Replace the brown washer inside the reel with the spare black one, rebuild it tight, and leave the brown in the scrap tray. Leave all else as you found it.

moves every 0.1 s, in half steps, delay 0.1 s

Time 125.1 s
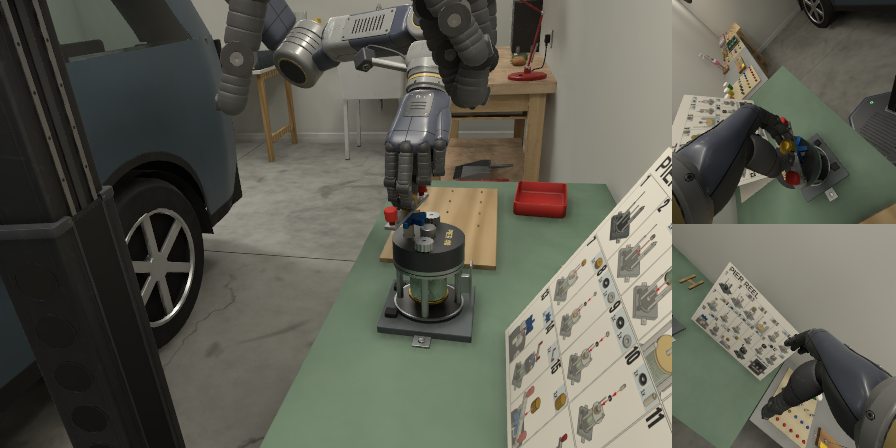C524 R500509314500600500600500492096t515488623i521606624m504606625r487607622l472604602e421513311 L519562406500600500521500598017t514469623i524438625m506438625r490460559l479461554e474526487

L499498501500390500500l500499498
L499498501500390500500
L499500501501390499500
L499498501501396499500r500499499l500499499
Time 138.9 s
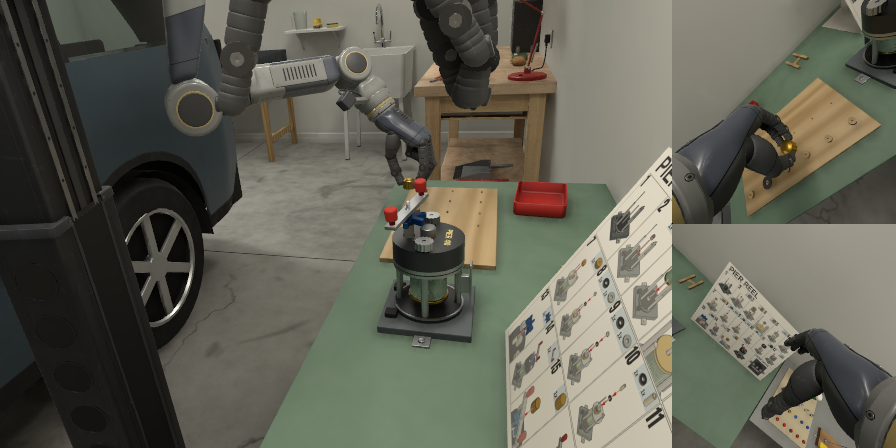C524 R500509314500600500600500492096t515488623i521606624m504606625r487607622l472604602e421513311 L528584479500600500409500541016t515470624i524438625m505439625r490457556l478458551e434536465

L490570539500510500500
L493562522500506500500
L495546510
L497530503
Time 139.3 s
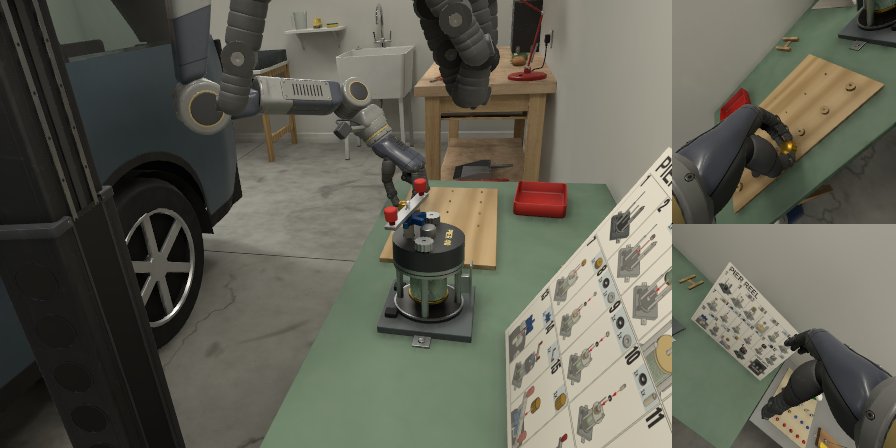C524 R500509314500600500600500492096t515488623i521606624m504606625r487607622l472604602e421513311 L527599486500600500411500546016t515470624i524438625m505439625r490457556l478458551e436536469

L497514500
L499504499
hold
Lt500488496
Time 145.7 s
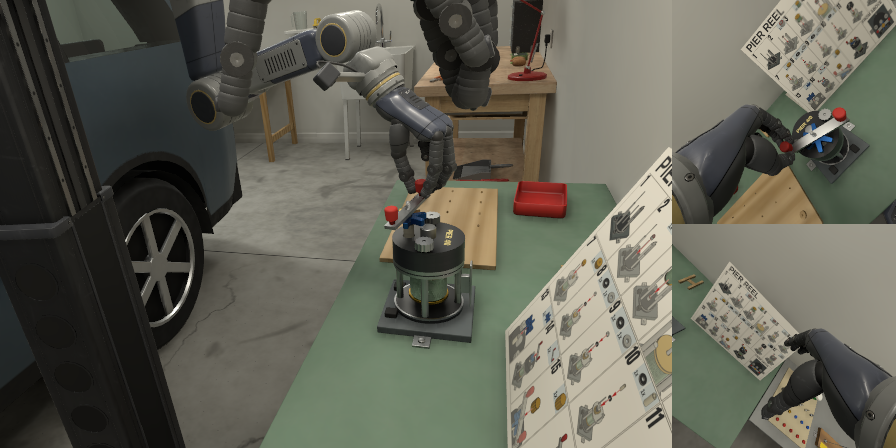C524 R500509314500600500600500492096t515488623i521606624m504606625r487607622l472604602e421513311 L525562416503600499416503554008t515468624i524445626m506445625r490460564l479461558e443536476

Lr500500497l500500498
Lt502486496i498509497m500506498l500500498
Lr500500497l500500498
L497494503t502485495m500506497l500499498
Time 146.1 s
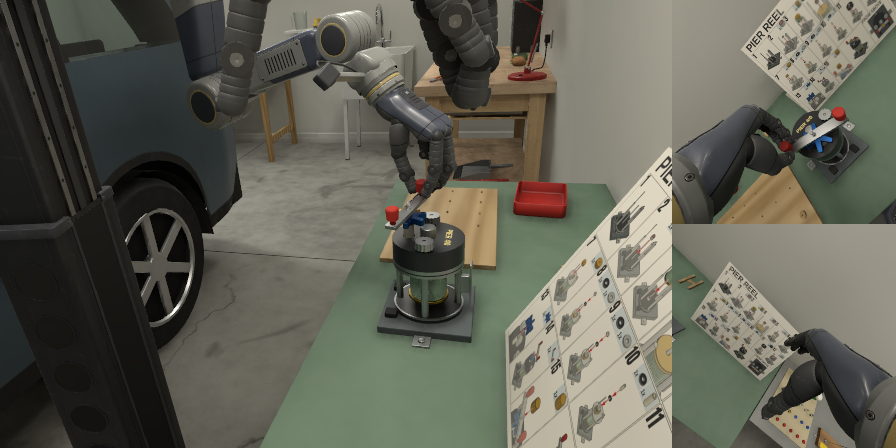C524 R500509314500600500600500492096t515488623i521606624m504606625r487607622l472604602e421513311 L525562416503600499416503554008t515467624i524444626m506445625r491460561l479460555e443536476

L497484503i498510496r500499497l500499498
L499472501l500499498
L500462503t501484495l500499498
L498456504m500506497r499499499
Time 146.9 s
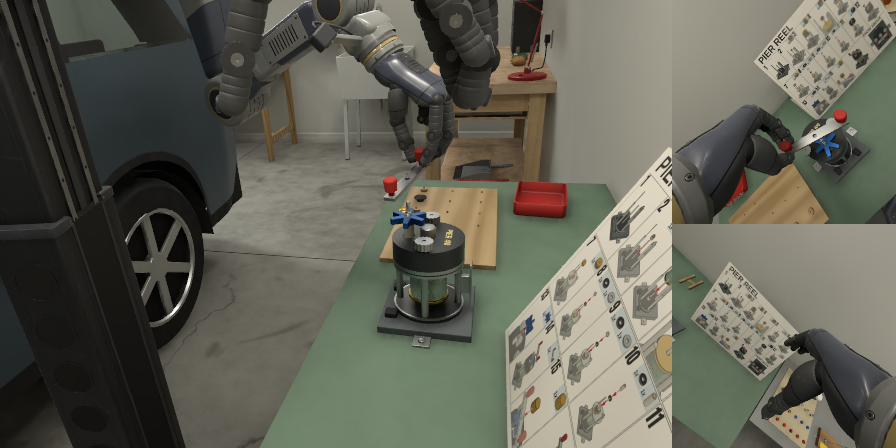C524 R500509314500600500600500492096t515488623i521606624m504606625r487607622l472604602e421513311 L526549417503600499416503554007t514467624i524445626m506445625r490458557l478458551e452535479

L535494584500492500500
L539514594500492500500
L539526594500492500500
L539532591500490500500
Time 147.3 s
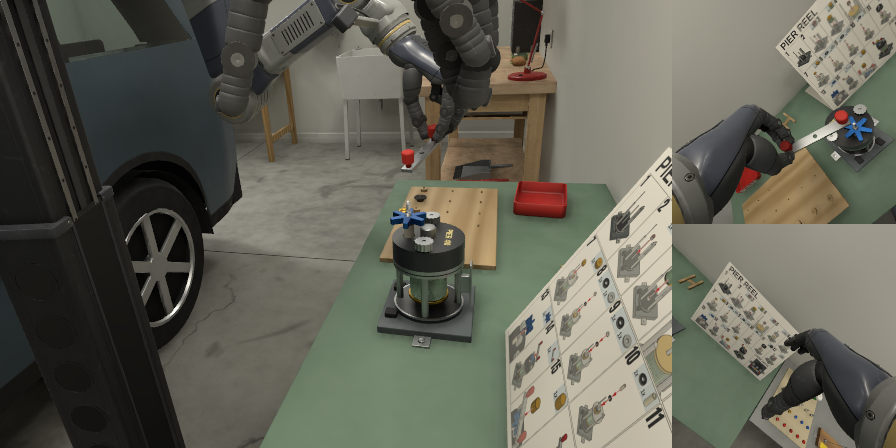C524 R500509314500600500600500492096t515488623i521606624m504606625r487607622l472604602e421513311 L534548436502600499413503549007t514467624i524445626m506445625r490457556l478458551e450535481

L540536588500490500500
L538542587500490500500
L537546585500490500500
L535550584501490499500
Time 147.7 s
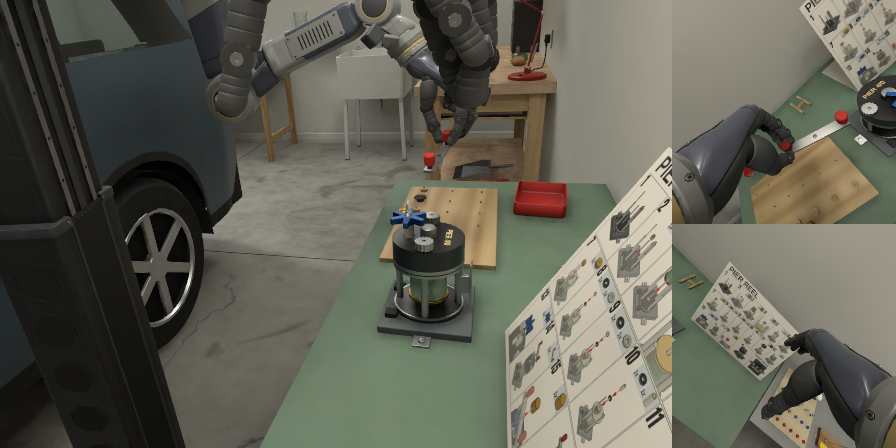C524 R500509314500600500600500492096t515488623i521606624m504606625r487607622l472604602e421513311 L542555452502600499410503543007t514467624i524445626m506445625r490457556l478458551e449535482

L534554582501490499500e506496519
L533558578500490500500e509494522
L530562575499490499500e512494519
L529570568500492497500
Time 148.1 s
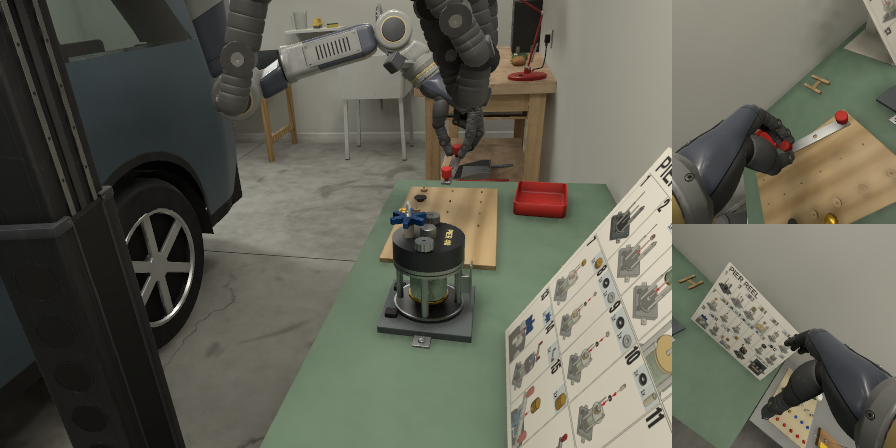C524 R500509314500600500600500492096t515488623i521606624m504606625r487607622l472604602e421513311 L550567470502600499407502536007t514467624i524445626m506445625r490457556l478458551e451534486

L525576561501492499500
L519574545500492500500
L510568526500494500500
L504558513
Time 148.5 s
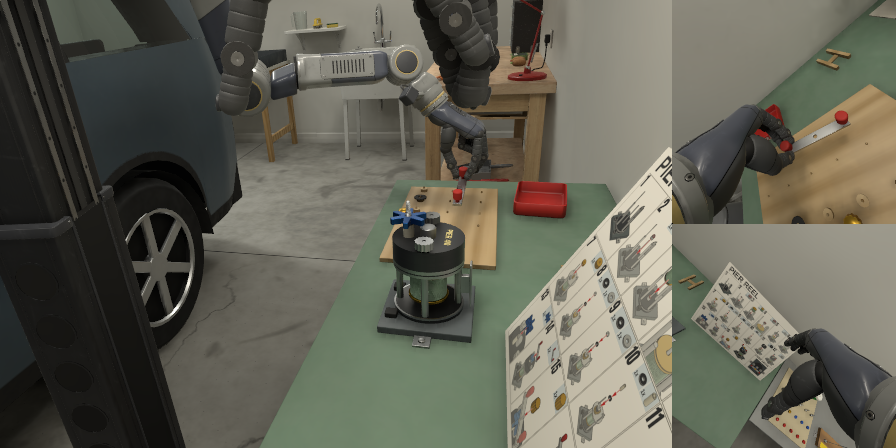C524 R500509314500600500600500492096t515488623i521606624m504606625r487607622l472604602e421513311 L556584483502600499405502531007t514467624i524445626m506445625r490457556l478458551e454533489

L498548504
L497538500
L497532500
L499526501
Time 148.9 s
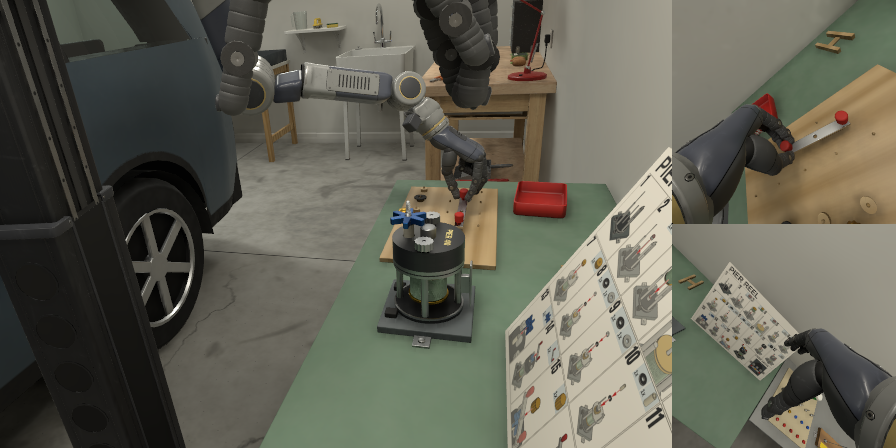C524 R500509314500600500600500492096t515488623i521606624m504606625r487607622l472604602e421513311 L557595484502600499404502529007t514467624i524445626m506445625r490457556l478458551e455532489

L499520501
L499512501
hold
L497500500
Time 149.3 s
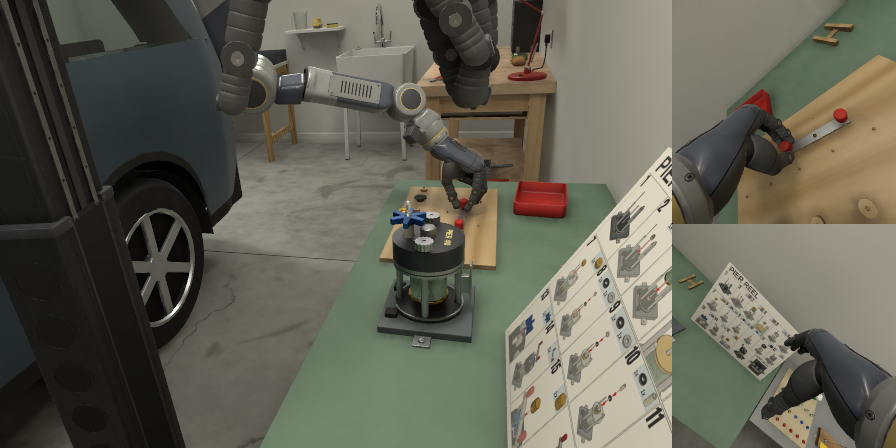C524 R500509314500600500600500492096t515488623i521606624m504606625r487607622l472604602e421513311 L557600484502600499404503530007t514467624i524445626m506445625r490457556l478458551e456532489

hold
hold
Lt503482494i497511495
hold
L499500499
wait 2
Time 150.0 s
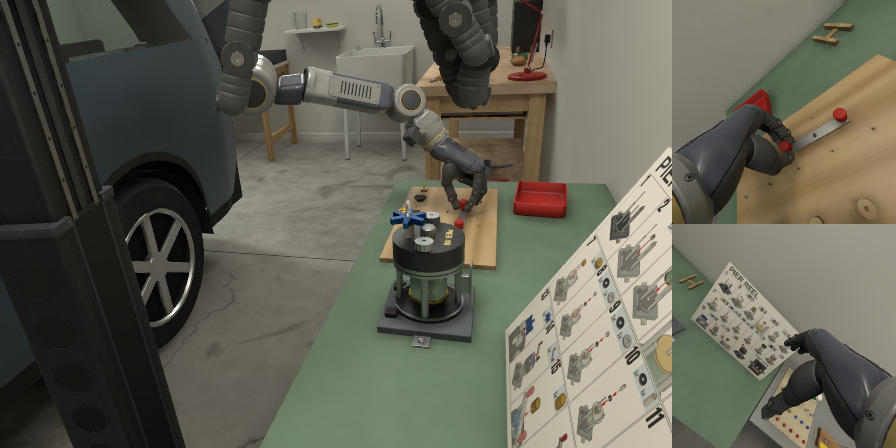C524 R500509314500600500600500492096t515488623i521606624m504606625r487607622l472604602e421513311 L557600484503600499404503529007t514467624i524445625m506445625r490457556l478458551e456532489

hold
L499498501500498500500t502491497i498506498m500504498
Lt499500500i500501500m500501500
Lt500501500i500498500m500498500
L497496500t500502500i500497500m500497500
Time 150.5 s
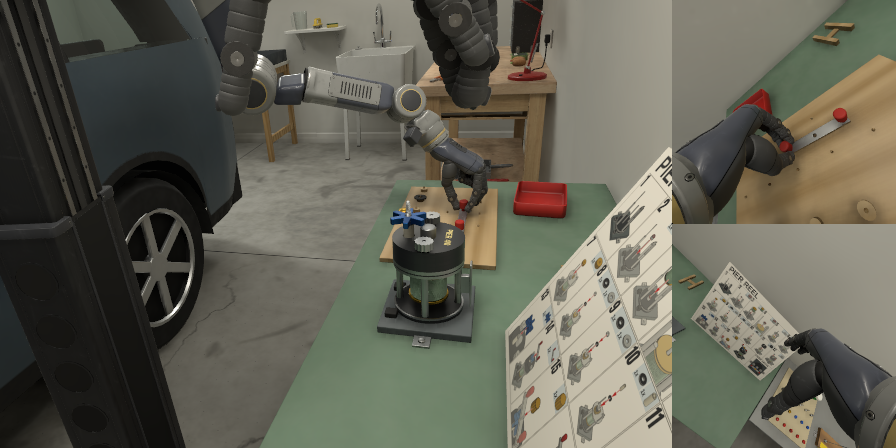C524 R500509314500600500600500492096t515488623i521606624m504606625r487607622l472604602e421513311 L557600484502600499404502529009t514468624i524444626m506445625r490457556l478458551e456532489

L497484500t500503500i500496500m500496500
L499472501m500497500
L497470503
L496474501t500499500i500497500m500497500r500501502l500501501
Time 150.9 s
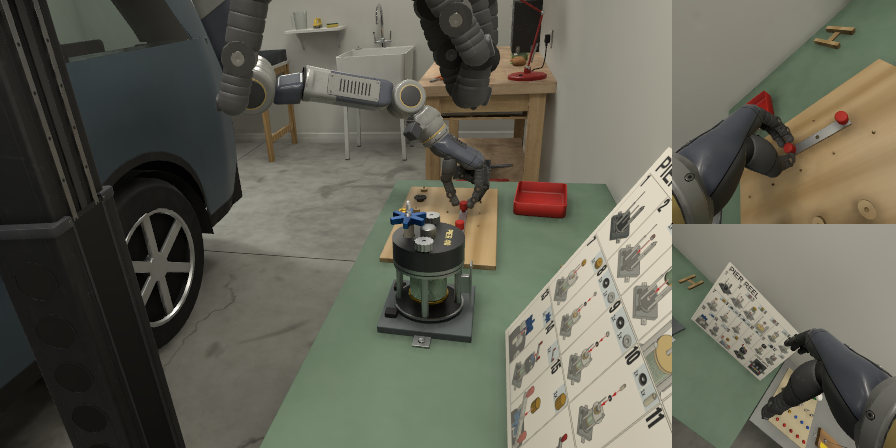C524 R500509314500600500600500492096t515488623i521606624m504606625r487607622l472604602e421513311 L557597484503600499404503529016t514471624i525441626m506440625r490457556l478458551e456532489

L497484500t501498500r500502506l501502505
Li499498500r500501504l500501503
Lr500503504l501501506
Lr500502504
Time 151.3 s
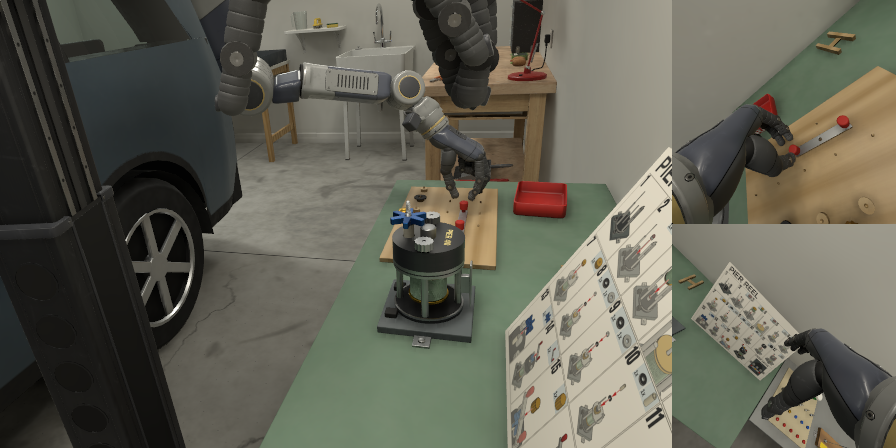C524 R500509314500600500600500492096t515488623i521606624m504606625r487607622l472604602e421513311 L557594484502600499404503529017t515470624i524438626m506438625r490459560l478460555e455533488

Li500499500r500500502l500500501
Lt500504501i500493501m500503498
Lt500517503i498479503m499514485r500498500l500500499
Lt500532501i496467501m499520467r500500502l500501501
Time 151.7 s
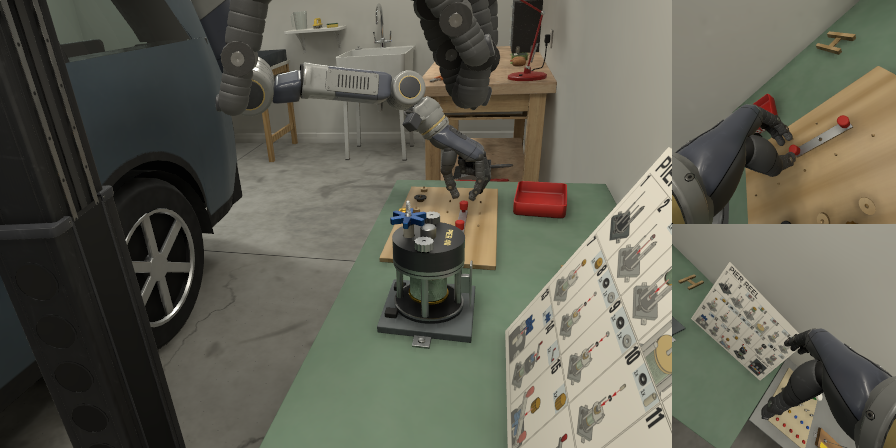C524 R500509314500600500600500492096t515488623i521606624m504606625r487607622l472604602e421513311 L557594484502600499404502529018t515470625i524436626m506438625r490459563l478460557e455533488

Lt500536498i493466497m499512459l500500501
Lt500527496i494478495m501504467r500501503l500500502
Li495490497
Lm501500493l501500501
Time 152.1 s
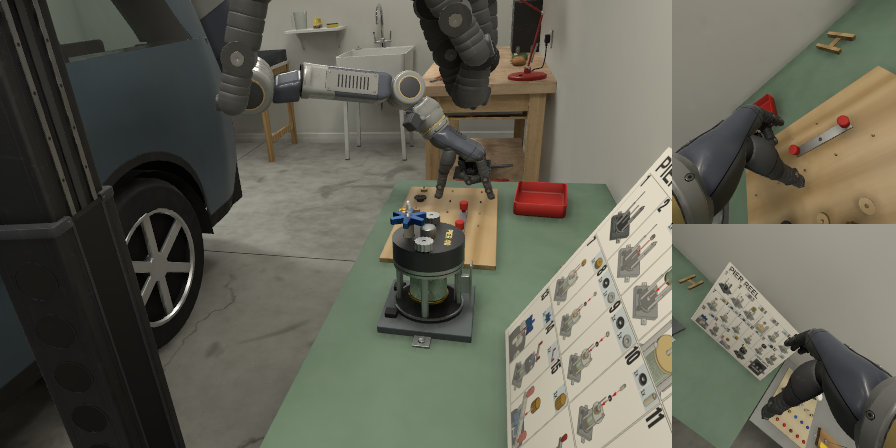C524 R500509314500600500600500492096t515488623i521606624m504606625r487607622l472604602e421513311 L557594484502600499404503529065t515507625i517399625m505456582r490460565l478460558e455533488

hold
Ll501501501
hold
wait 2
L497488500500506500500t500495501i500504501
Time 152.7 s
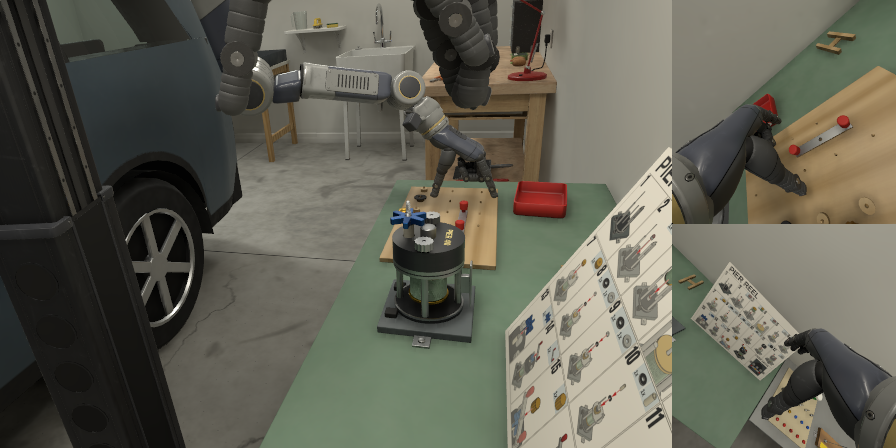C524 R500509314500600500600500492096t515488623i521606624m504606625r487607622l472604602e421513311 L557594484502600499404502529072t515512623i515395624m506456575r490460566l479461560e455533488

L497476497500512500500t500485502i500515502
L493460490499520499500t500484501i500516501
L487450480500528500500t500487500i500513500
L482446468500534500500t500490500i500511500e502494517
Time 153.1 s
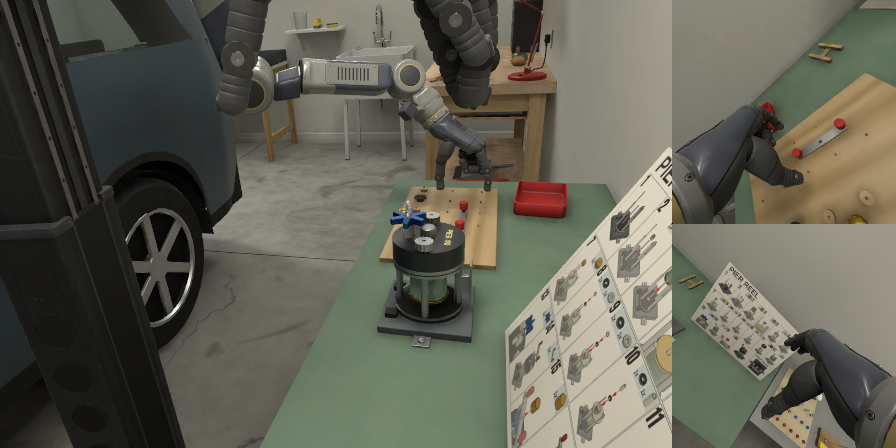C524 R500509314500600500600500492096t515488623i521606624m504606625r487607622l472604602e421513311 L556587482503600499408503540050t515498625i515410625m506456575r490460566l479461560e455532489

L479450462500536500500t500487500i500512500
L478454458500536500500t500497500i500501500
L477458456499536501500t500493500i500505500m500500499r500500499l500500499
L475464455499536501500t500499500i500504500l500499500
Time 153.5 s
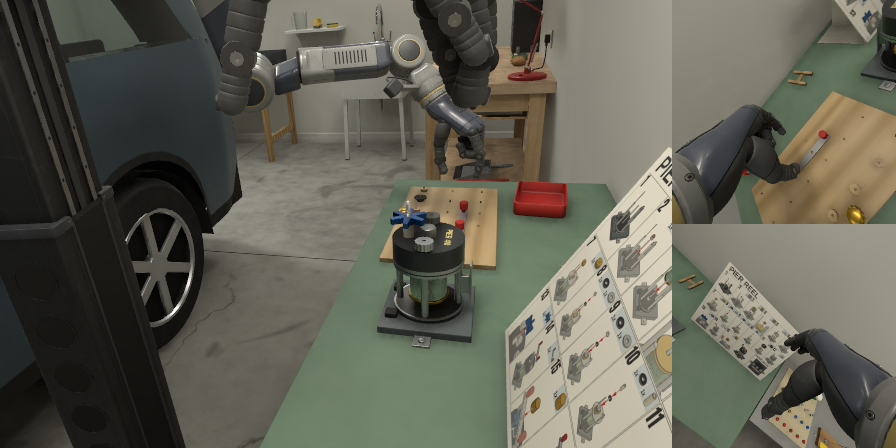C524 R500509314500600500600500492096t515488623i521606624m504606625r487607622l472604602e421513311 L552577474503600499422503563035t515488625i515419625m506456575r490460566l479461560e455531492

L475466455500536500500t500497500i500505500
L475468455501536501500t500497500i500504500
L477470454501538501500t500496500m500500501
L475474452499538501500t500498500i500503500l500501500
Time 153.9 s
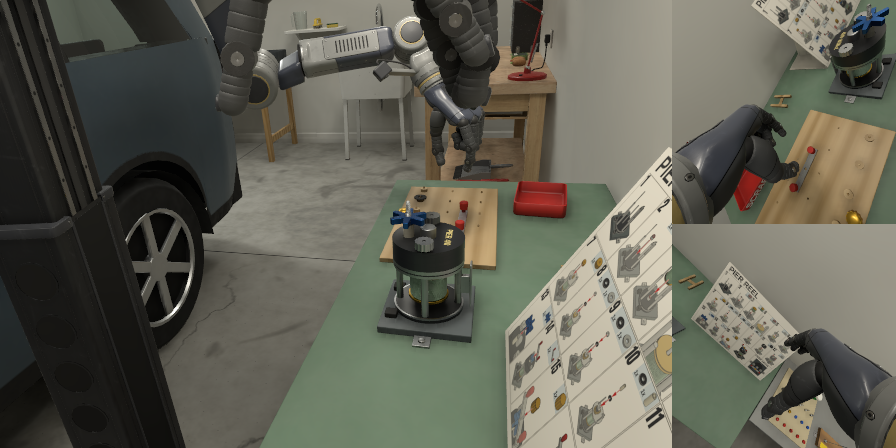C524 R500509314500600500600500492096t515488623i521606624m504606625r487607622l472604602e421513311 L547570463501600499442502581029t515484625i515425626m506456574r490460566l479460560e457530493

L475474455499536501500t501491498i501510498m500500498r500500499l500500498
L475476455500536500500t500498500i500500499m500501500r500500501l500501500
L474476453500536500500i500498500r500500501
L474478453500536500500i499495501m500500501l500500501
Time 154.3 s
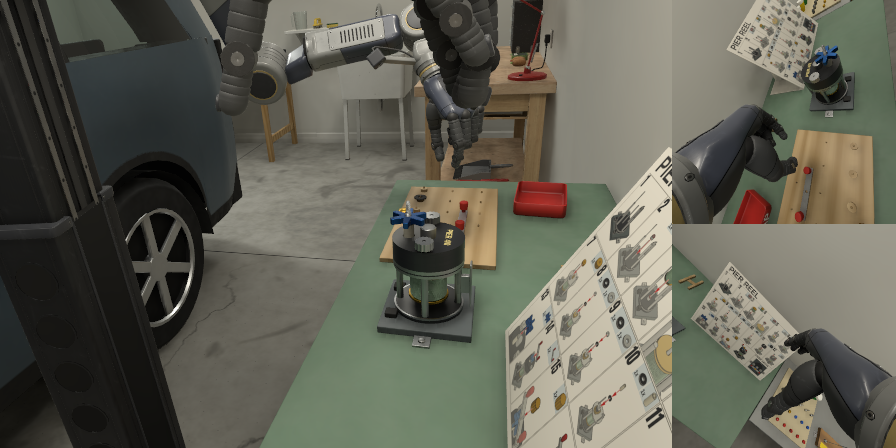C524 R500509314500600500600500492096t515488623i521606624m504606625r487607622l472604602e421513311 L542564453501600499467501594021t515479624i516429624m506457574r490460566l479461559e462529495

L474478453500536500500
L475480452500536500500
L474482451500536500500e537482505
L474482451500536503500
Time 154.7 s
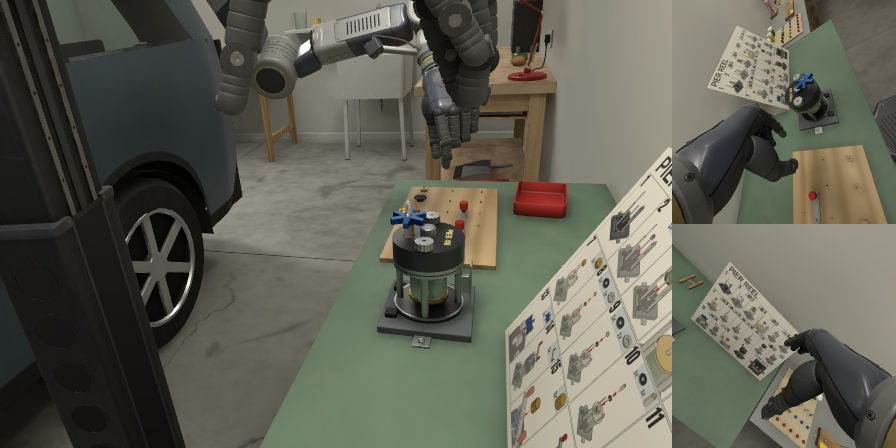C524 R500509314500600500600500492096t515488623i521606624m504606625r487607622l472604602e421513311 L537560442501600499494501600024t515480625i515426625m506457574r490460566l478461560e468526495

L473482452499536501500
L474484451500536500500
L473484449500536500500
L471486448500536500500
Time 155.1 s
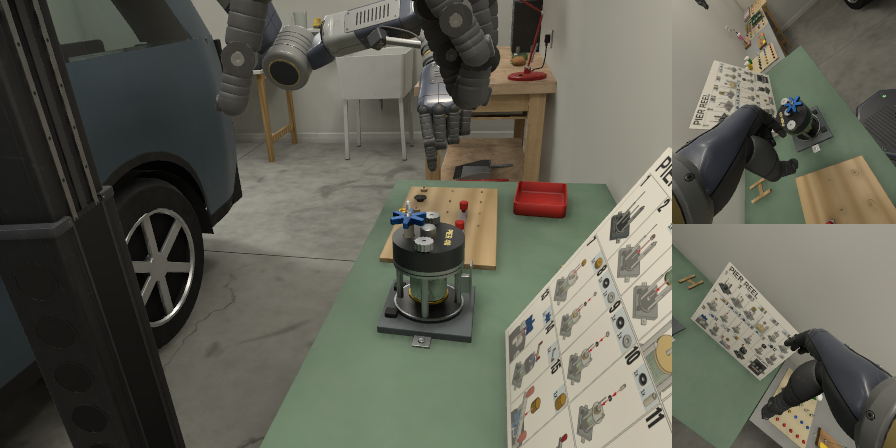C524 R500509314500600500600500492096t515488623i521606624m504606625r487607622l472604602e421513311 L531556431500600500522500598024t515480625i515426625m506457574r490460566l478461560e476523495

L470488446500536500500
L470490446500536500500
L469494445500536500500
L469498442500536500500
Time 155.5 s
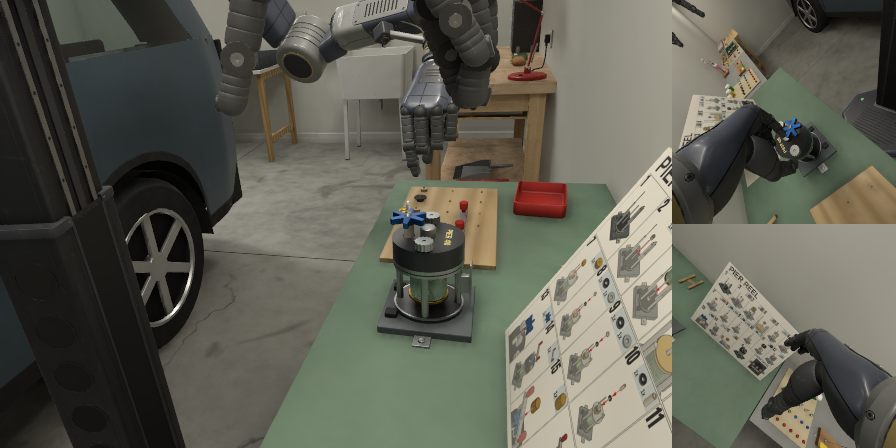C524 R500509314500600500600500492096t515488623i521606624m504606625r487607622l472604602e421513311 L524554417500600500551500586024t515480625i515426625m506457574r490460566l478461560e485518488

L470504443500536500500
L474518453500532500500
L480532466499526499500
L488536484499516499500
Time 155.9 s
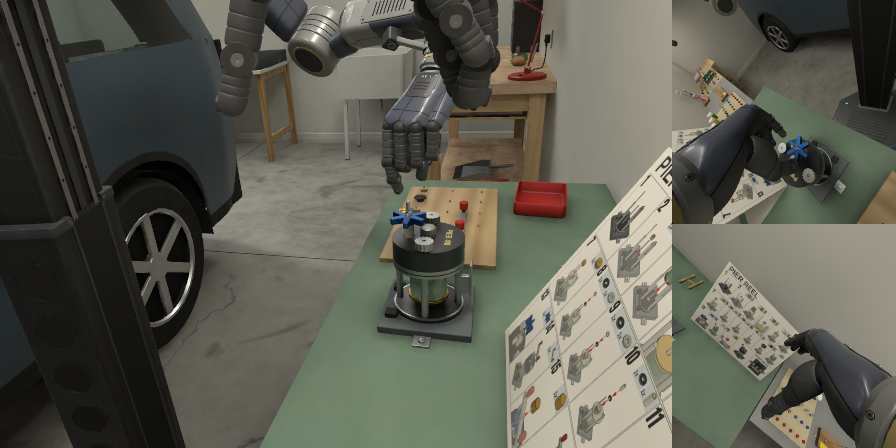C524 R500509314500600500600500492096t515488623i521606624m504606625r487607622l472604602e421513311 L519557407500600501568500573024t515480625i515426625m506457574r490460566l478461560e490516481

L496532498
L498524504
L497516503
L497508503
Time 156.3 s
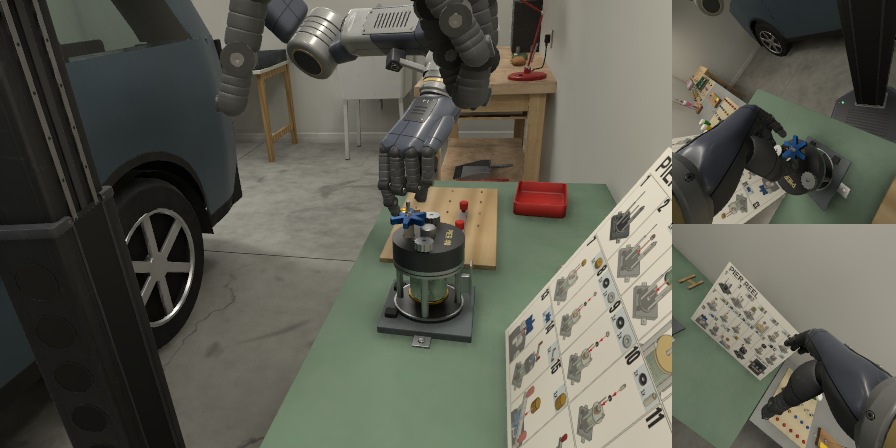C524 R500509314500600500600500492096t515488623i521606624m504606625r487607622l472604602e421513311 L519563406500600500572500570024t515480625i515426625m506457574r490460566l478461560e490516478

hold
hold
hold
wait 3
L498498504
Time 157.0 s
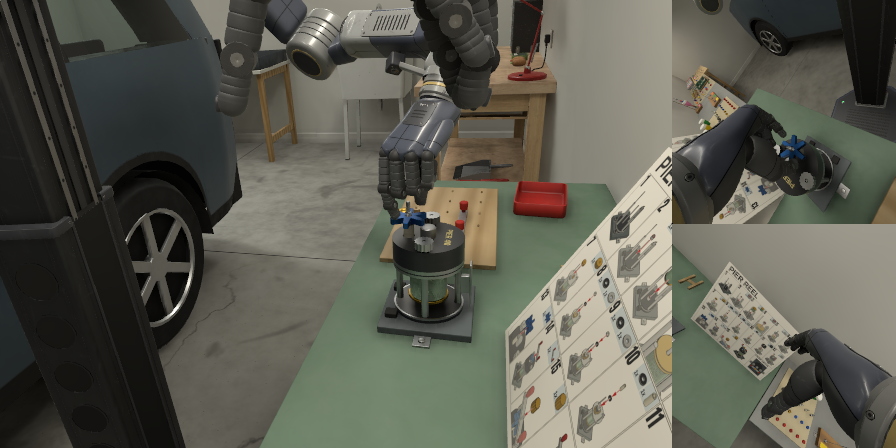C524 R500509314500600500600500492096t515488623i521606624m504606625r487607622l472604602e421513311 L519564406500600500572500570024t515480625i515426625m506457574r490460566l478461560e490517478

hold
hold
hold
L497508503e504496502
L497516503
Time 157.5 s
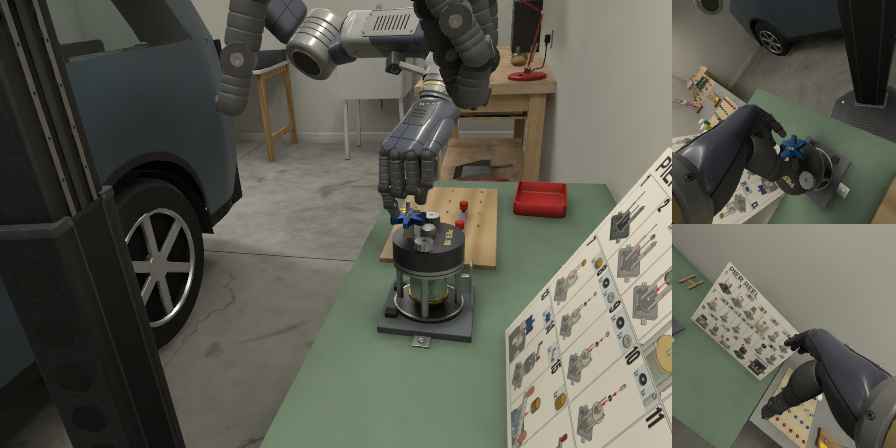C524 R500509314500600500600500492096t515488623i521606624m504606625r487607622l472604602e421513311 L519564406500600500572500570024t515480625i515426625m506457574r490460566l478461560e490517479

L499520501
L497518503
hold
hold
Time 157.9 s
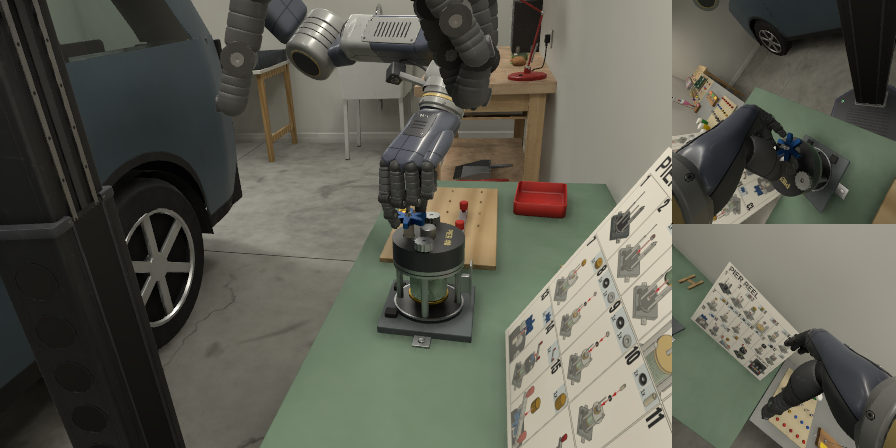C524 R500509314500600500600500492096t515488623i521606624m504606625r487607622l472604602e421513311 L519568406500600500572500570024t515480625i515426625m506457574r490460566l478461560e490517479

hold
L499500501500498500500t500494500i500505500
L499500501500496500500
L499498501500496500500t500494500i500505500
L499498501500496500500t500499500i500505500
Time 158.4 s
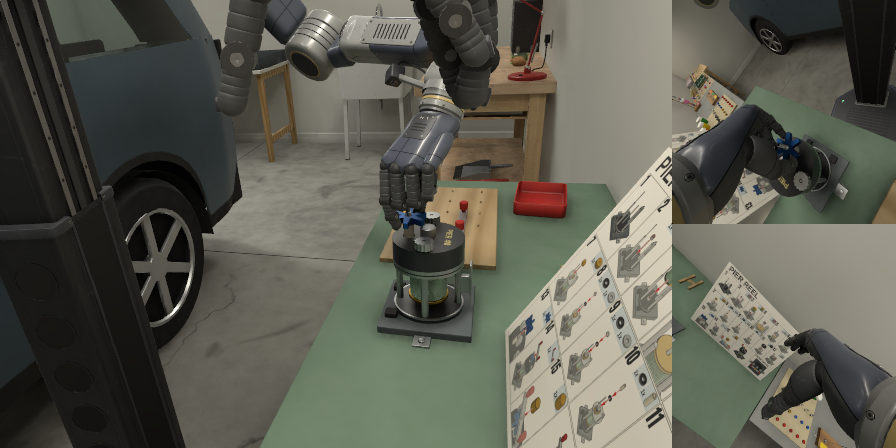C524 R500509314500600500600500492096t515488623i521606624m504606625r487607622l472604602e421513311 L519568406500600500571500571019t515477625i515429625m506457574r490460566l478461560e489517479

L497500503500494500500i500505500
L497498503500490500500t500498500i500501500
L498498504500468500500t501488497i501508498m500500499r500500498l501500499
L500500503499444499500t503479494i502516495m500500497r500500497l501500497
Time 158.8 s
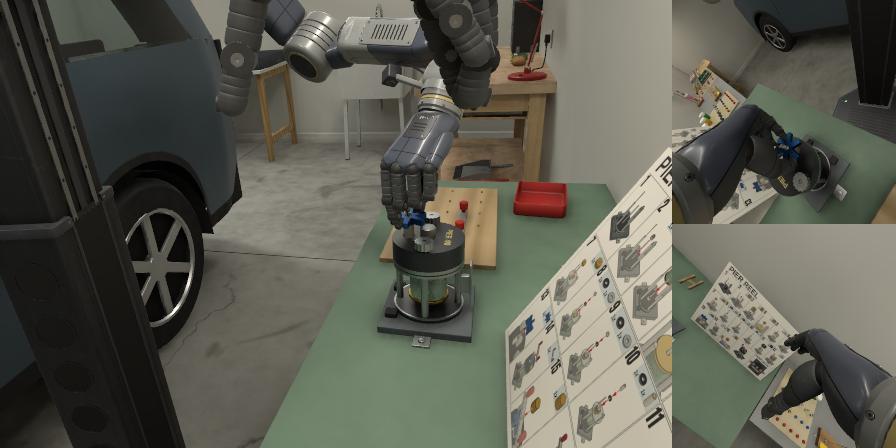C524 R500509314500600500600500492096t515488623i521606624m504606625r487607622l472604602e421513311 L519568406500600501567500574017t514477625i515432626m506457574r490460566l478461560e488518479

L499500501499432499500t504474492i503524492
L500498503499428499500m500500497r500500497l501500497
L501498501500428500500i502521493m500500497r500500497l501500497
L501498501500434500500m500500497r500500497e436530504
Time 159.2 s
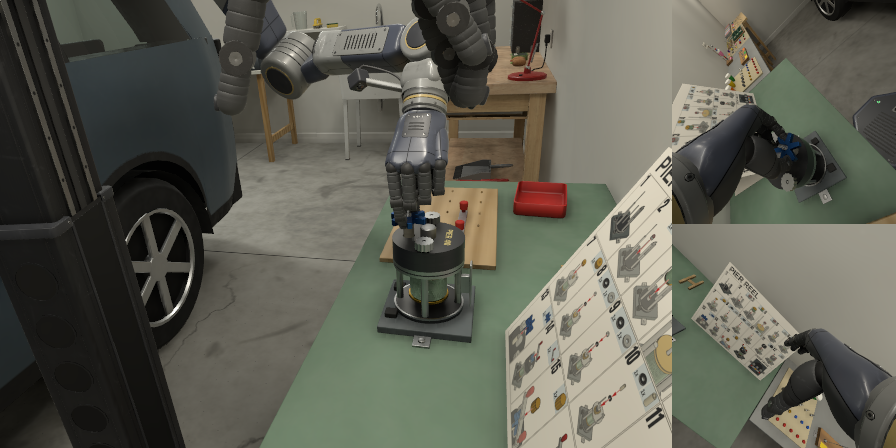C524 R500509314500600500600500492096t515488623i521606624m504606625r487607622l472604602e421513311 L518568406500600500527500596011t509472623i516435625m506456571r490460563l479461557e475526484

L501498501499458499500m500500497r500500497l500500498
hold
L499498501500498500500t502477493i503522493m500500497r500499497l500500498
hold
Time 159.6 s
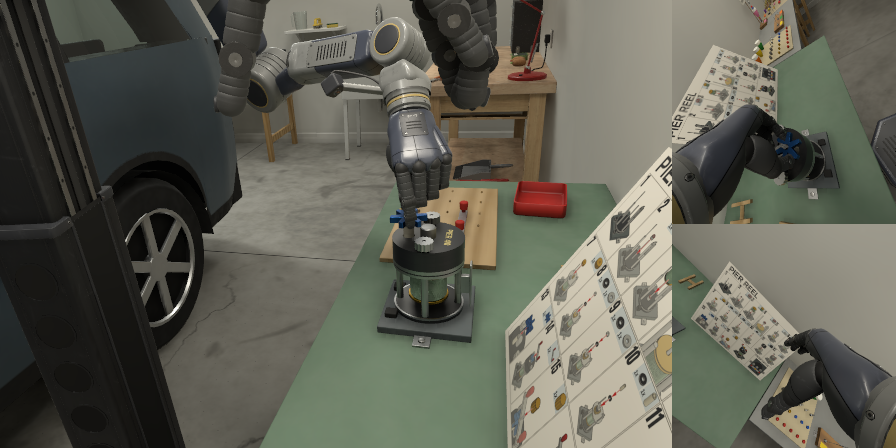C524 R500509314500600500600500492096t515488623i521606624m504606625r487607622l472604602e421513311 L519568406500600500495500600011t513472624i515435625m507456567r491460559l479461554e465530484

Li504522492m500500497l500499498
Lt501483495i503517495l500499499
Lt500494499i500506499m500500501l500500501
L499500501500500500500t500501500i499499500r500500501
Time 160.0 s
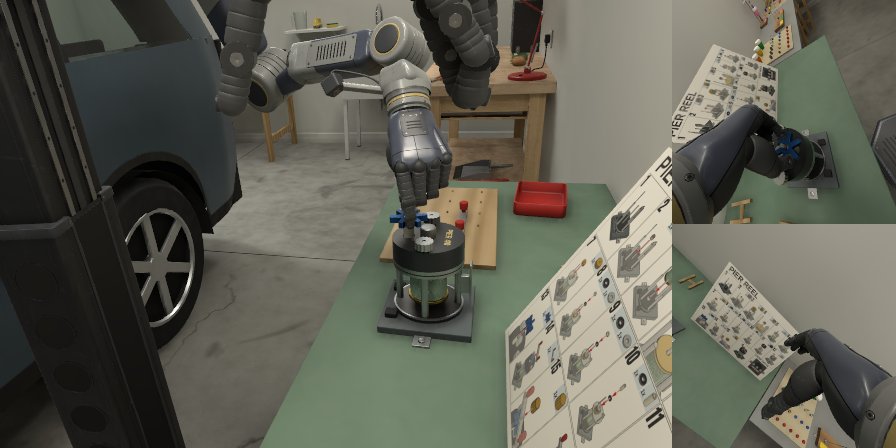C524 R500509314500600500600500492096t515488623i521606624m504606625r487607622l472604602e421513311 L519568406500600500495500600012t513472624i516435626m507456564r491459557l479460552e465530484

L498500504t500502500i499498500
L498500504500502500500t500503500i500497500
L500500506t500504500i500496500
L500500508500500500500t502511500i500489500m500501503r500500502l500500502
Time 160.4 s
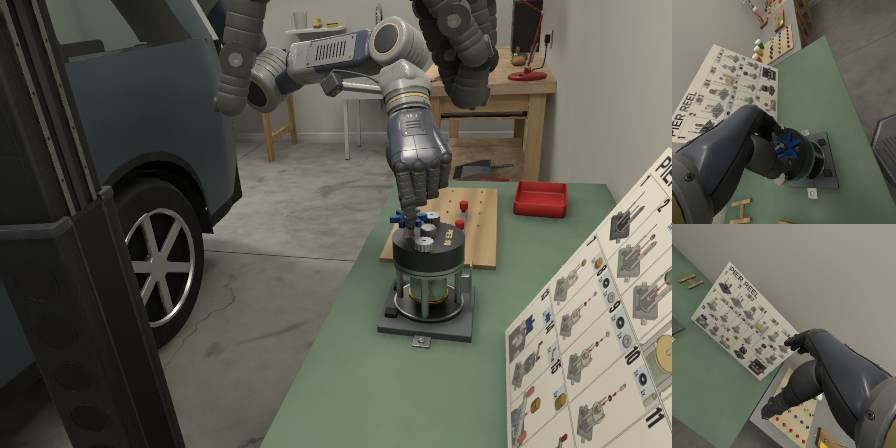C524 R500509314500600500600500492096t515488623i521606624m504606625r487607622l472604602e421513311 L519568406500600500495500600015t512475624i515432626m507456566r491460558l479460553e465530484

L498500510i500488499m500500506l500501504
L499498511t502506500i500490499m500500506r499499504
L512498513t501501500i500497499m500499505r499500504
L525498518i500502500l501500502
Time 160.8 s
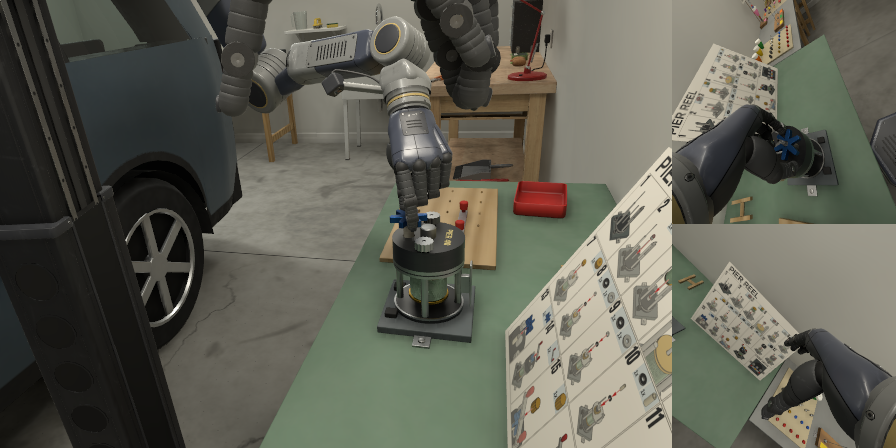C524 R500509314500600500600500492096t515488623i521606624m504606625r487607622l472604602e421513311 L519568408500600500495500600031t514484624i515420625m507457571r491459561l479461556e465531485

L526498528i499504500r500500502
L518500535i499505501r500500502l500500502
L504500540r500500502
L490498539i500505500
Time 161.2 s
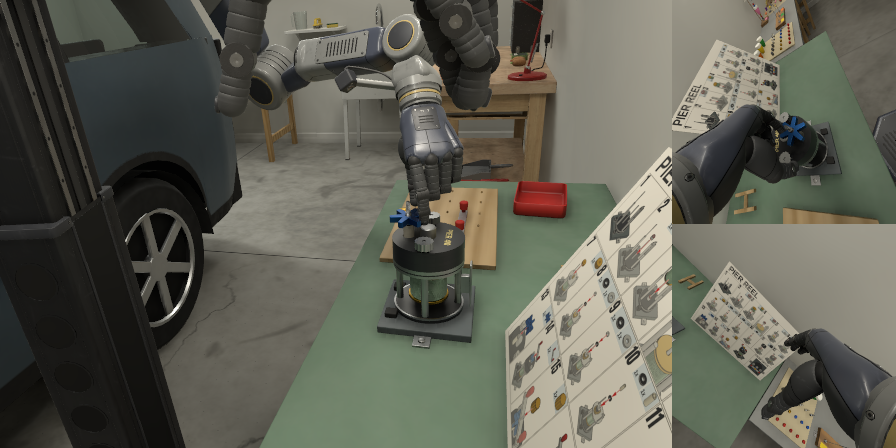C524 R500509314500600500600500492096t515488623i521606624m504606625r487607622l472604602e421513311 L524568413500600500495500600031t515484624i515420625m507456574r490459564l479461559e467530486

L474498531i500506500
L463500522m499500501
L460500509
L461498495i501503499
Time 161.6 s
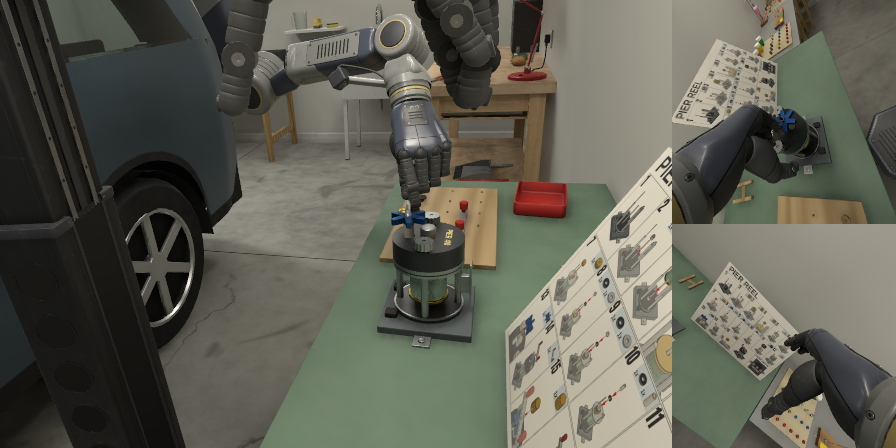C524 R500509314500600500600500492096t515488623i521606624m504606625r487607622l472604602e421513311 L520568419500600500495500600029t515484624i514423626m506456574r490459566l478461559e459532486

L465498483
L473500473i501500499
L488500465i501498500
L499500463i500496501
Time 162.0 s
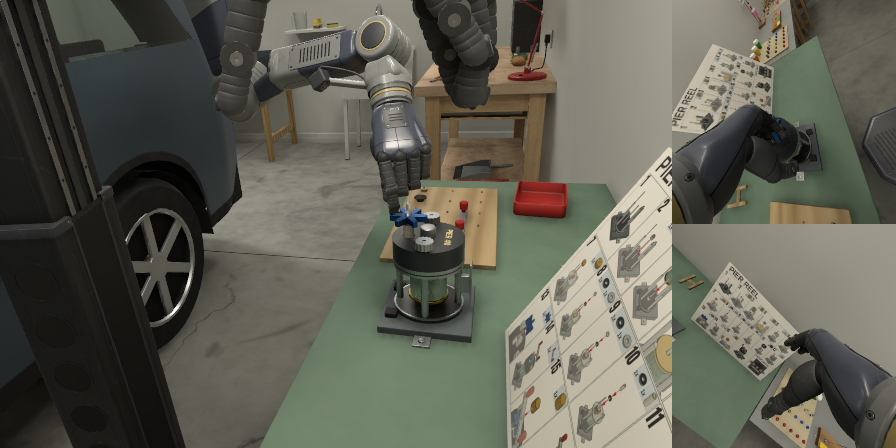C524 R500509314500600500600500492096t515488623i521606624m504606625r487607622l472604602e421513311 L513568415500600500495500600027t515484624i515428624m506456574r490459566l478461559e454534483

L514500468i500495501
L527498476i499494501
L535498488i499495500
L538498500i499495500
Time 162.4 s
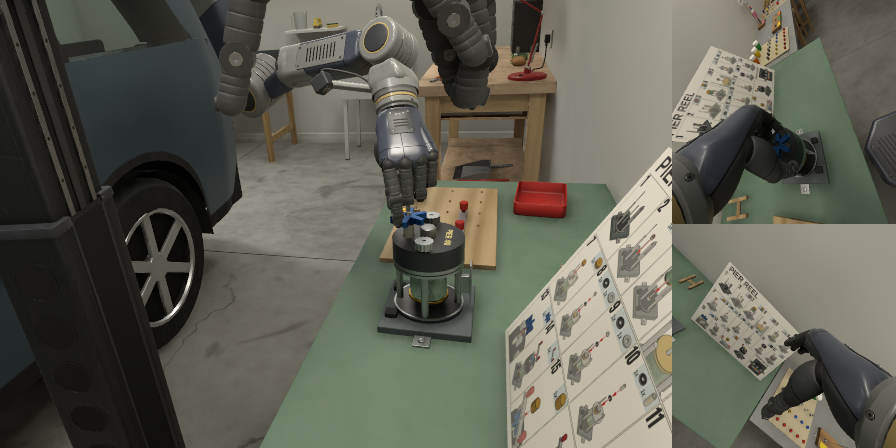C524 R500509314500600500600500492096t515488623i521606624m504606625r487607622l472604602e421513311 L516568409500600500495500600028t515484624i516425625m506456574r490459566l478461559e461532484

L535498514
L527498527e518490514
L514498536i499501500
L504498543i499503500
